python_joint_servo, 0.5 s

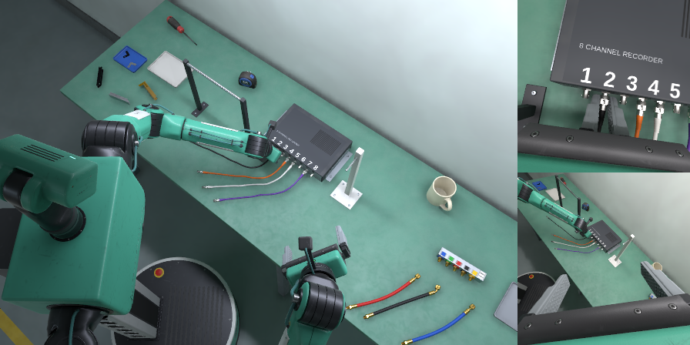R joints 73 24 -38 99 -83 89 -44, 575 -15 1482, 0 76 -65, 90 28 33, 110. L joints -7 40 -10 93 12 -68 -111, 474 529 874, 28 35 -89, 78 -62 0, 14. Torso joints 896. Camera 516 -323 2478, -6 43 -90, 100 2 -5
right.servo_j([1.270, 0.416, -0.670, 1.735, -1.448, 1.556, -0.776])
right.gripper.move(0.110)
left.servo_j([-0.118, 0.694, -0.174, 1.626, 0.216, -1.180, -1.940])
left.gripper.move(0.014)
torso.move(0.896)

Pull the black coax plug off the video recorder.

right.servo_j([1.270, 0.415, -0.671, 1.731, -1.448, 1.557, -0.778])
left.servo_j([-0.155, 0.668, -0.177, 1.667, 0.182, -1.195, -1.917])
left.gripper.move(0.000)
